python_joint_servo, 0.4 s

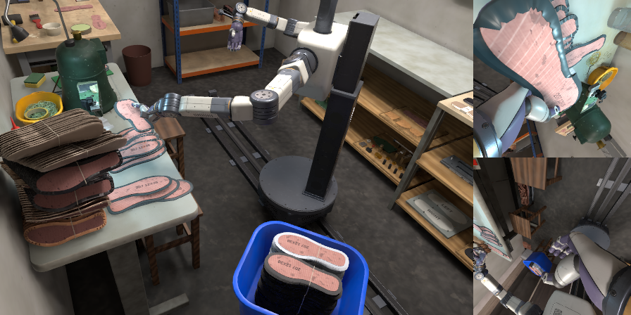R joints 65 43 -53 82 -59 90 -81, 533 -114 921, -42 91 2, 12 7 -99, 47, tips 15 15 124, 21 77 125, 5 77 125, -12 78 122, -27 80 109. L joints 60 94 -69 81 -49 33 -54, 570 635 913, 97 -25 5, -8 -10 99, 0, tips 16 -35 124, 22 -50 126, 4 -51 124, -13 -47 121, -28 -49 109. Torso joints 542. Base. Camera -275 1541 1706, 31 -69 -65, -89 -45 6
right.servo_j([1.127, 0.749, -0.923, 1.433, -1.024, 1.569, -1.407])
right.gripper.move(0.047)
right.move_thumb(0.015, 0.015, 0.124)
right.move_index(0.021, 0.077, 0.125)
right.move_middle(0.005, 0.077, 0.125)
right.move_ring(-0.012, 0.078, 0.122)
right.move_little(-0.027, 0.080, 0.109)
left.servo_j([1.054, 1.648, -1.212, 1.409, -0.863, 0.580, -0.940])
left.gripper.move(0.000)
left.move_thumb(0.016, -0.035, 0.124)
left.move_index(0.022, -0.050, 0.126)
left.move_middle(0.004, -0.051, 0.124)
left.move_ring(-0.013, -0.047, 0.121)
left.move_little(-0.028, -0.049, 0.109)
torso.move(0.542)
base.move(0.000, 0.000, 0.000)

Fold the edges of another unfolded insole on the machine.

right.servo_j([1.123, 0.756, -0.921, 1.448, -1.024, 1.559, -1.395])
right.move_middle(0.005, 0.078, 0.125)
right.move_ring(-0.013, 0.078, 0.121)
left.servo_j([1.137, 1.779, -1.317, 1.698, -0.846, 0.539, -0.949])
left.move_thumb(0.014, -0.048, 0.120)
left.move_index(0.020, -0.040, 0.122)
left.move_ring(-0.012, -0.045, 0.120)
left.move_little(-0.027, -0.049, 0.109)
torso.move(0.541)
